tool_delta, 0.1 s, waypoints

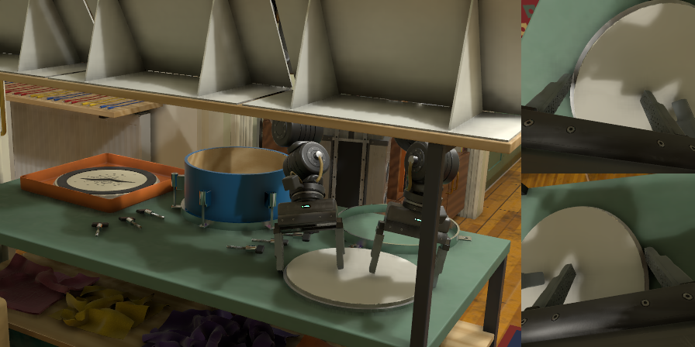R 106 541 1297, 3 74 -67, -98 16 14, 101. L 275 542 1268, -19 98 -11, -98 -17 13, 100. Base. Camera 1386, 1 27 96, 100 -3 0

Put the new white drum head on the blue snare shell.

R510494488501499499499 L502504484500501500499 B500500500
